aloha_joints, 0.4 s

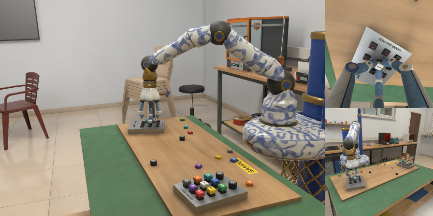R joints 11 45 -22 77 23 62 -109, 578 -210 56, 5 7 -100, 32 94 8, 16, tips 0 -14 145, 14 9 146, -15 9 146. Torso joints 495. Base. Camera 892 1092 462, -27 -93 -25, -96 28 -4
[0.189, 0.785, -0.386, 1.342, 0.405, 1.075, -1.907, 0.11, 0.000, -0.014, 0.145, 0.014, 0.009, 0.146, -0.015, 0.009, 0.146, 0.495, 0.000, 0.000, 0.000]

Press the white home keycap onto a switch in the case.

[0.167, 0.782, -0.399, 1.336, 0.379, 1.081, -1.887, 0.00, 0.000, -0.008, 0.143, 0.001, 0.004, 0.140, -0.001, 0.004, 0.140, 0.495, 0.000, 0.000, 0.000]
